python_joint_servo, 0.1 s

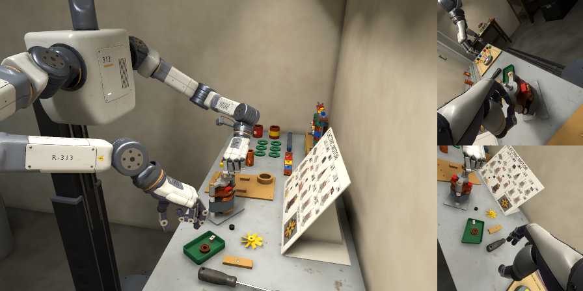R joints 40 82 -63 123 60 -41 19, 440 -305 195, -2 -2 -100, 87 50 -3, 54, tips 15 12 124, 24 82 126, 6 81 126, -10 40 66, -21 39 59. L joints 47 32 -61 90 85 -69 -63, 493 62 132, 7 -2 -100, 25 97 -1, 0, tips 18 -36 106, 18 -56 108, 7 -45 63, -10 -42 57, -22 -42 51. Torso joints 905. Base. Camera 668 -846 644, -22 89 -39, 97 24 -1
right.servo_j([0.706, 1.423, -1.098, 2.152, 1.053, -0.724, 0.326])
right.gripper.move(0.054)
right.move_thumb(0.015, 0.012, 0.124)
right.move_index(0.024, 0.082, 0.126)
right.move_middle(0.006, 0.081, 0.126)
right.move_ring(-0.010, 0.040, 0.066)
right.move_little(-0.021, 0.039, 0.059)
left.servo_j([0.819, 0.558, -1.069, 1.566, 1.485, -1.207, -1.107])
left.gripper.move(0.000)
left.move_thumb(0.018, -0.036, 0.106)
left.move_index(0.018, -0.056, 0.108)
left.move_middle(0.007, -0.045, 0.063)
left.move_ring(-0.010, -0.042, 0.057)
left.move_little(-0.022, -0.042, 0.051)
torso.move(0.905)
base.move(0.000, 0.000, 0.000)

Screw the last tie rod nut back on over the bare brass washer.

right.servo_j([0.707, 1.422, -1.098, 2.150, 1.054, -0.724, 0.325])
right.move_thumb(0.015, 0.013, 0.124)
right.move_middle(0.006, 0.082, 0.126)
left.servo_j([0.818, 0.556, -1.070, 1.562, 1.484, -1.207, -1.105])
left.move_thumb(0.018, -0.035, 0.106)
left.move_index(0.018, -0.057, 0.108)
left.move_middle(0.007, -0.044, 0.063)
left.move_ring(-0.011, -0.042, 0.057)
left.move_little(-0.021, -0.041, 0.052)
